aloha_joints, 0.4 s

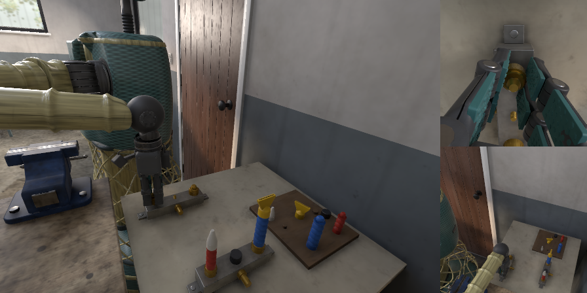R joints 99 57 77 131 90 83 -166, 555 -195 59, 1 0 -100, -86 51 -1, 20. Torso joints 603. Base. Camera 1009 -400 434, -64 64 -41, 69 72 5
[1.729, 0.995, 1.342, 2.283, 1.565, 1.445, -2.895, 0.18, 0.603, 0.000, 0.000, 0.000]

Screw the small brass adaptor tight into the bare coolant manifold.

[1.733, 0.993, 1.324, 2.281, 1.558, 1.431, -2.528, 0.00, 0.602, 0.000, 0.000, 0.000]
